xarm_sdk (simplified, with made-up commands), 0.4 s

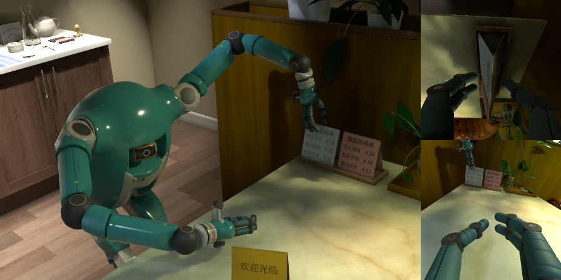R 632 -41 834, 7 97 -22, 97 -2 23, 9, tips 0 -12 145, 12 15 146, -12 14 147. L 496 533 899, 35 1 -94, 0 100 2, 49, tips 0 34 146, 12 -33 147, -12 -32 147. Base. Camera 1488 -1017 1687, -65 64 -41, 72 69 -7
right.set_servo_cartesian([632.1, -41.3, 834.2, 133.6, -71.8, 133.6])
right.set_gripper_position(63)
right.move_thumb(0.0, -12.0, 145.2)
right.move_index(11.5, 14.8, 146.4)
right.move_middle(-11.5, 14.2, 146.5)
left.set_servo_cartesian([495.8, 533.0, 899.2, 179.0, 20.6, 179.4])
left.set_gripper_position(328)
left.move_thumb(0.0, 33.5, 145.9)
left.move_index(11.5, -32.6, 146.8)
left.move_middle(-11.5, -31.8, 147.3)
base.move(0.0, 0.0, 0.0)

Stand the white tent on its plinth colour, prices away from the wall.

right.set_servo_cartesian([632.0, -41.4, 834.2, 133.6, -71.8, 133.6])
right.set_gripper_position(61)
right.move_thumb(0.0, -12.0, 145.3)
right.move_index(11.5, 14.9, 146.3)
right.move_middle(-11.5, 13.4, 146.4)
left.set_servo_cartesian([485.9, 499.9, 939.6, 179.0, 20.6, 179.4])
left.set_gripper_position(369)
left.move_thumb(0.0, 36.5, 145.8)
left.move_index(11.5, -35.0, 146.6)
left.move_middle(-11.5, -36.0, 147.2)
base.move(0.1, 0.1, 0.0)
